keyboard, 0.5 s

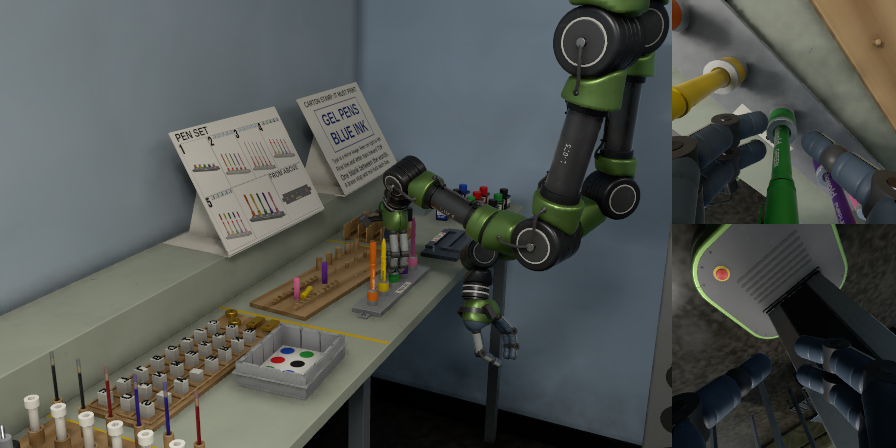R 372 810 1576, 47 87 -16, 77 -32 56, 17, tips 0 -18 145, 12 16 147, -12 16 147. L 130 629 1691, 0 100 1, -24 -1 97, 24, tips 0 21 145, 12 -20 146, -12 -20 147. Base. Camera 1545, 0 30 95, 100 0 0

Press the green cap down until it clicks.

L> d1 f7 s1
